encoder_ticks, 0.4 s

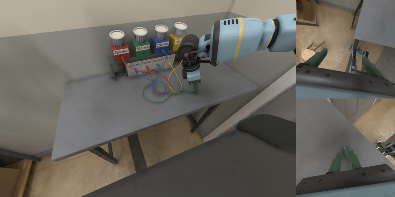R joints 145 50 -127 104 -84 95 -12, 467 -379 894, -21 -38 -90, -86 51 -1, 28. L joints 19 120 43 119 -49 99 -134, 350 328 1135, 0 0 -100, 0 -100 0, 110. Torso joints 367. Base. Head -20 51. Camera 199 -26 1263, 59 -22 -78, -35 -94 0
3700,2612,600,3228,1093,3129,1912,28,2269,3414,2537,3399,1489,3174,528,110,367,0,0,2048,1818,2629

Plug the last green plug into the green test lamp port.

3680,2612,596,3227,1078,3113,1916,28,2269,3414,2537,3399,1489,3174,528,110,367,0,0,2048,1818,2629
